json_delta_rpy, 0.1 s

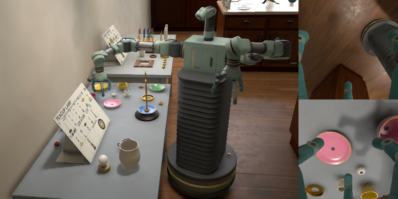R 362 -629 845, -1 1 -100, -76 -65 0, 95, tips 0 -56 147, 48 28 147, -48 28 147. L 503 257 1071, 0 0 -100, 0 -100 0, 142, tips 0 82 147, 71 -41 147, -71 -41 147. Base. Camera 1780 495 1704, -78 -42 -47, -46 89 -3

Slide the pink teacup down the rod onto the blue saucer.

{"right": {"position": {"x": 2.5, "y": -17.0, "z": -2.1}, "grip": 0.68}}
